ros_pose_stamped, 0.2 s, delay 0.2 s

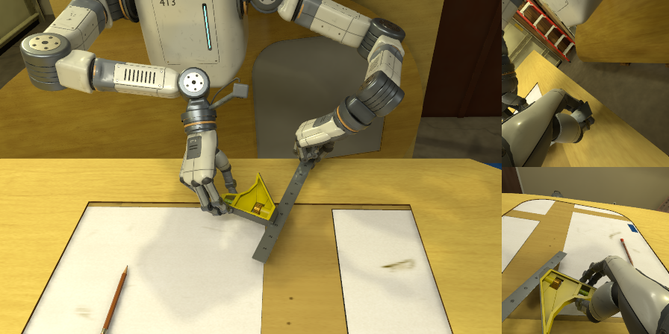R 453 117 74, 10 41 -91, 95 -30 -2, 23, tips 14 29 123, 23 68 125, 4 65 126, -10 43 56, -22 42 51. L 325 285 54, 3 -2 -100, 35 94 -1, 0, tips 17 -52 120, 24 -52 124, 7 -51 121, -10 -43 56, -22 -42 51. Camera 945 215 599, -74 -8 -67, -6 100 -5
right_pose: {position: {x: 0.4532, y: 0.1169, z: 0.0736}, orientation: {x: -0.787, y: -0.577, z: -0.168, w: 0.138}}
right_gripper: {position: 0.0229}
right_thumb: {thumb_x: 0.0143, thumb_y: 0.0286, thumb_z: 0.1232}
right_index: {index_x: 0.0231, index_y: 0.0677, index_z: 0.1245}
right_middle: {middle_x: 0.0044, middle_y: 0.0655, middle_z: 0.1258}
right_ring: {ring_x: -0.0100, ring_y: 0.0430, ring_z: 0.0559}
right_little: {little_x: -0.0218, little_y: 0.0416, little_z: 0.0512}
left_pose: {position: {x: 0.3249, y: 0.2845, z: 0.0541}, orientation: {x: 0.176, y: 0.984, z: -0.007, w: 0.018}}
left_gripper: {position: 0.0000}
left_thumb: {thumb_x: 0.0171, thumb_y: -0.0519, thumb_z: 0.1200}
left_index: {index_x: 0.0244, index_y: -0.0515, index_z: 0.1236}
left_middle: {middle_x: 0.0070, middle_y: -0.0508, middle_z: 0.1209}
left_ring: {ring_x: -0.0100, ring_y: -0.0431, ring_z: 0.0558}
left_little: {little_x: -0.0219, little_y: -0.0420, little_z: 0.0508}

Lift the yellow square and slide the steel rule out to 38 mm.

right_pose: {position: {x: 0.4533, y: 0.1166, z: 0.0747}, orientation: {x: -0.788, y: -0.575, z: -0.171, w: 0.138}}
right_gripper: {position: 0.0083}
right_thumb: {thumb_x: 0.0209, thumb_y: 0.0677, thumb_z: 0.1042}
right_index: {index_x: 0.0206, index_y: 0.0437, index_z: 0.1146}
right_middle: {middle_x: 0.0049, middle_y: 0.0447, middle_z: 0.1160}
right_ring: {ring_x: -0.0101, ring_y: 0.0433, ring_z: 0.0556}
right_little: {little_x: -0.0214, little_y: 0.0416, little_z: 0.0512}
left_pose: {position: {x: 0.2934, y: 0.2969, z: 0.0589}, orientation: {x: 0.177, y: 0.984, z: -0.005, w: 0.015}}
left_thumb: {thumb_x: 0.0176, thumb_y: -0.0739, thumb_z: 0.1069}
left_index: {index_x: 0.0177, index_y: -0.0284, index_z: 0.1103}
left_middle: {middle_x: 0.0046, middle_y: -0.0407, middle_z: 0.1148}
left_ring: {ring_x: -0.0100, ring_y: -0.0428, ring_z: 0.0558}
left_little: {little_x: -0.0215, little_y: -0.0418, little_z: 0.0510}
